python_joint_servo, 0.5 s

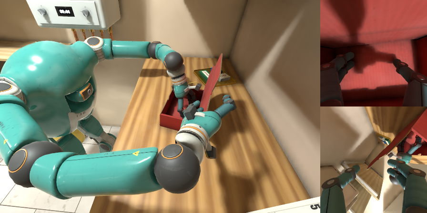R joints 105 48 -44 45 -39 69 -17, 709 -64 223, 16 97 -16, -77 2 -63, 64, tips 0 -41 146, 12 40 147, -12 40 147. L joints 104 50 -57 89 69 -92 141, 634 115 21, 37 0 -93, -13 -99 -5, 90, tips 0 54 145, 12 -53 147, -12 -53 147. Torso joints 390. Base. Camera 684 -409 492, -25 70 -66, 94 35 1
right.servo_j([1.840, 0.832, -0.768, 0.778, -0.676, 1.202, -0.297])
right.gripper.move(0.064)
right.move_thumb(0.000, -0.041, 0.146)
right.move_index(0.012, 0.040, 0.147)
right.move_middle(-0.012, 0.040, 0.147)
left.servo_j([1.810, 0.870, -0.990, 1.560, 1.199, -1.609, 2.460])
left.gripper.move(0.090)
left.move_thumb(0.000, 0.054, 0.145)
left.move_index(0.012, -0.053, 0.147)
left.move_middle(-0.012, -0.053, 0.147)
torso.move(0.390)
base.move(0.000, 0.000, 0.000)

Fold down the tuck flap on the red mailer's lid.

right.servo_j([1.877, 0.724, -0.803, 0.814, -0.722, 1.065, -0.244])
right.move_middle(-0.012, 0.039, 0.147)
left.servo_j([1.795, 0.869, -0.997, 1.563, 1.192, -1.602, 2.459])
